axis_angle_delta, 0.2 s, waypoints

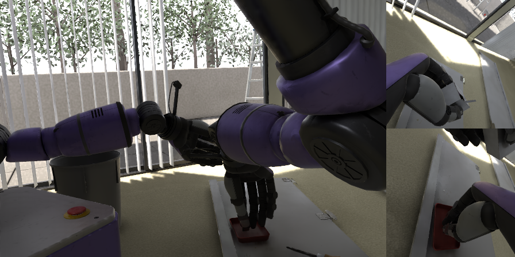R 791 -244 64, -8 -13 -99, 98 16 -10, 0, tips 25 72 217, 37 90 220, 7 87 218, -22 88 213, -49 92 191. L 949 -124 280, 53 -79 -31, -69 -62 38, 54, tips 26 -41 217, 36 -121 220, 7 -121 219, -22 -116 213, -48 -119 191. Camera -57 -600 505, 84 53 -15, 53 -85 -6

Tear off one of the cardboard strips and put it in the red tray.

right position: 0.0 0.0 0.0; thumb: 0.3 0.5 -0.1; index: -0.1 -0.5 -0.2; middle: 0.0 -0.1 0.0
left position: 0.0 0.0 0.0; gripper: 3.9; thumb: 0.1 -1.2 -0.2; index: 0.0 0.9 -0.2; middle: 0.0 0.4 -0.1; ring: 0.0 0.0 0.0; little: 0.0 -0.1 0.0
